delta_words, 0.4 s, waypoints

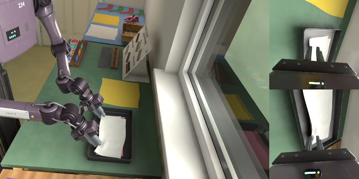R -45 804 601, 56 83 0, 83 -56 0, 14. L -46 804 781, 56 83 0, 83 -56 0, 14. Base. Camera 846, 10 61 78, 99 -16 0

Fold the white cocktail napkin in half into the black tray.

R left 20 up 26 tipleft 2 open 5 L left 19 up 25 tipleft 2 open 5 B500500500
